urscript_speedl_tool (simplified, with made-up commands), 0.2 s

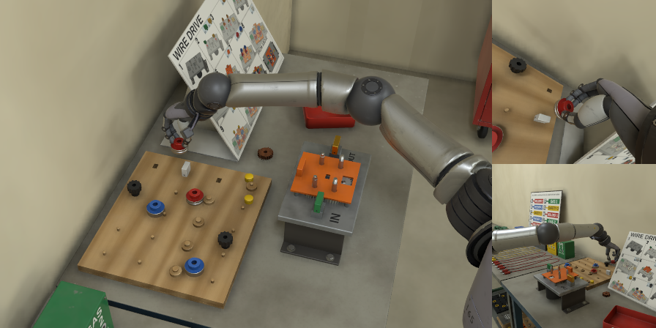R -138 974 1068, 0 100 0, -78 0 63, 17, tips 12 26 104, 20 55 105, 5 54 104, -8 35 48. Base. Camera 1075, 0 70 71, 100 -1 0

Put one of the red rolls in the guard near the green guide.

speedl(in_tool([-0.038, -0.213, -0.081, -0.01, 0.00, -0.86]), a=5)
rq_move(251)
set_thumb([0.000, 0.016, -0.005])
set_index([-0.005, -0.005, 0.000])
set_middle([0.000, -0.005, -0.005])
set_ring([0.000, 0.006, -0.005])
set_base([0.000, 0.000, 0.00])
